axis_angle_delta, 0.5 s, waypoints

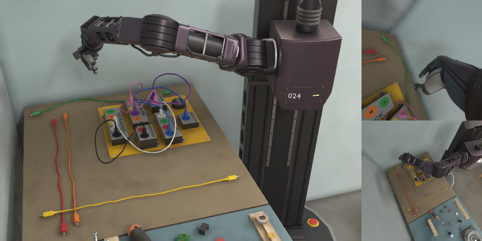R -73 -647 172, -17 18 -97, -76 -65 1, 9, tips 13 24 104, 13 55 105, 6 37 62, -8 33 55, -18 33 50. Base. Camera 1250 -377 829, -84 1 -55, 2 100 -1

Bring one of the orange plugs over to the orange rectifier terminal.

position: 1.0 -4.5 -1.7; rotation: 0.29 0.43 0.85 31.1; gripper: 0.9; thumb: 0.0 0.0 0.0; index: 0.0 0.0 0.0; middle: 0.0 0.0 0.0; ring: 0.0 0.0 0.0; little: 0.0 0.0 0.0
base: 0.0 0.0 0.0
